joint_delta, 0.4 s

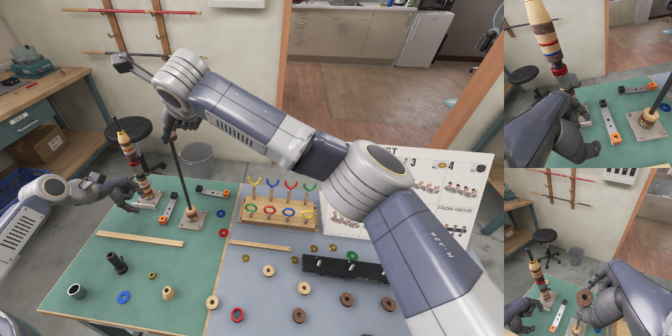R joints -22 94 -68 51 51 -74 81, 552 270 351, 0 47 -88, 100 0 0, 17, tips 15 24 124, 15 67 125, 7 45 66, -10 42 59, -22 41 53. L joints 83 61 -80 76 87 -55 0, 523 422 104, 8 -46 -88, -99 -17 0, 26, tips 15 -18 124, 15 -75 125, 7 -43 74, -10 -40 66, -22 -39 59. Torso joints 594. Base. Head 8 42. Camera 117 14 660, 74 10 -67, 13 -99 0

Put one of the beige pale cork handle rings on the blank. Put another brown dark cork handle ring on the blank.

R519425459538458558546485t500505499i501495499m500500500r500500500l501500499 L500500500499500500500501t500500500i500500500m500500499r500500500l500500500 B500500500
